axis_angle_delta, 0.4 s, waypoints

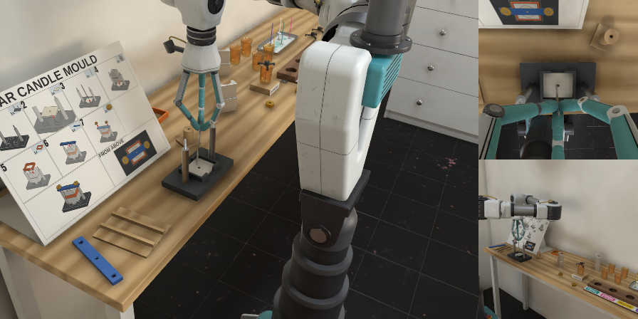R 357 -87 147, 0 0 -100, -51 -86 0, 0, tips 0 -7 199, 6 4 199, -6 3 199. Base. Camera -131 678 718, 36 -72 -59, -87 -49 6

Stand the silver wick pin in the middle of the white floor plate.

position: -0.4 -0.3 -0.9; gripper: 0.0; thumb: 0.0 0.3 -0.1; index: -0.4 -0.2 -0.2; middle: 0.5 -0.3 -0.2
base: 0.0 0.0 0.0
